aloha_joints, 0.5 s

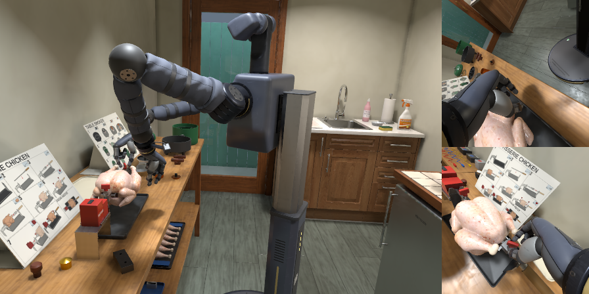R joints 77 -3 -92 64 83 -43 18, 540 207 175, -21 16 -97, 61 79 0, 9, tips 15 30 124, 15 64 126, 7 43 74, -10 40 66, -21 40 59. L joints -43 123 5 131 -72 15 123, 346 256 155, 16 15 -98, -2 99 15, 11, tips 14 -28 125, 15 -65 126, 6 -44 74, -10 -40 66, -21 -39 60. Torso joints 826. Base. Camera -395 1114 613, 45 -85 -27, -88 -48 4
[-0.757, 2.153, 0.082, 2.289, -1.264, 0.258, 2.143, 0.12, 0.014, -0.028, 0.125, 0.015, -0.065, 0.126, 0.006, -0.044, 0.074, -0.010, -0.040, 0.066, -0.021, -0.039, 0.060, 1.344, -0.045, -1.611, 1.109, 1.448, -0.757, 0.315, 0.09, 0.015, 0.030, 0.124, 0.015, 0.064, 0.126, 0.007, 0.043, 0.074, -0.010, 0.040, 0.066, -0.021, 0.040, 0.059, 0.826, 0.000, 0.000, 0.000]

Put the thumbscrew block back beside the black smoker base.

[-0.261, 2.082, -0.656, 2.367, -1.189, -0.055, 2.351, 0.12, 0.014, -0.027, 0.125, 0.015, -0.066, 0.126, 0.006, -0.044, 0.074, -0.010, -0.040, 0.065, -0.021, -0.039, 0.060, 1.345, -0.047, -1.611, 1.108, 1.447, -0.758, 0.317, 0.09, 0.015, 0.030, 0.124, 0.015, 0.064, 0.126, 0.007, 0.044, 0.074, -0.010, 0.040, 0.065, -0.021, 0.040, 0.059, 0.826, 0.000, 0.000, 0.000]
